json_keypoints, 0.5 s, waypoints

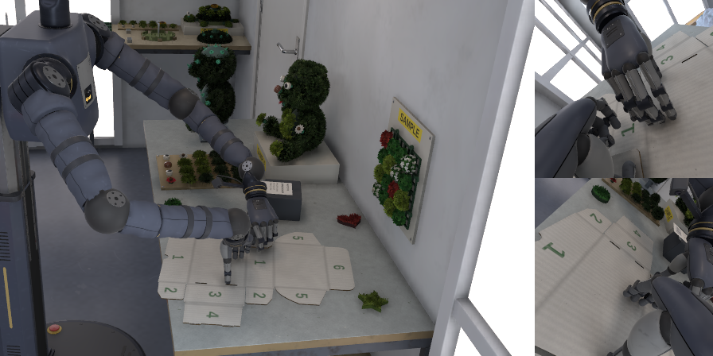R 506 -182 15, 2 2 -100, 2 100 2, 93, tips 15 -7 125, 21 101 125, 4 102 125, -12 102 122, -28 100 104. L 573 -98 20, 7 -25 -97, -26 93 -26, 30, tips 16 -16 107, 16 -78 108, 6 -43 74, -10 -40 66, -22 -39 60. Base. Camera 545 -1701 1038, 2 89 -45, 100 1 7
{"right": {"points": [503.7, -185.2, 135.3, 505.1, -239.2, 14.1, 507.2, -125.8, 16.7], "thumb": [14.8, -7.0, 124.6], "index": [20.7, 101.3, 125.3], "middle": [4.1, 101.7, 124.9], "ring": [-12.4, 102.0, 121.7], "little": [-27.7, 100.5, 104.4]}, "left": {"points": [564.2, -67.7, 135.7, 566.5, -74.5, 13.4, 579.4, -120.7, 26.3], "thumb": [15.7, -16.0, 106.8], "index": [16.2, -77.8, 107.7], "middle": [6.2, -43.4, 74.4], "ring": [-9.7, -40.1, 66.3], "little": [-21.7, -39.2, 59.9]}, "base": [0.0, 0.0, 0.000]}

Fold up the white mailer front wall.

{"right": {"points": [504.9, -184.4, 117.3, 503.9, -241.9, -2.0, 506.5, -130.0, -3.5], "thumb": [15.8, -5.0, 124.6], "index": [20.8, 101.2, 125.3], "middle": [1.2, 101.8, 127.8], "ring": [-12.4, 102.7, 121.7], "little": [-28.0, 101.8, 104.1]}, "left": {"points": [558.8, -25.2, 200.9, 557.9, -23.5, 78.4, 577.3, -68.5, 87.7], "thumb": [16.1, -15.4, 106.3], "index": [16.1, -77.3, 107.8], "middle": [6.3, -43.5, 74.0], "ring": [-9.8, -40.1, 65.9], "little": [-21.0, -39.3, 59.8]}}
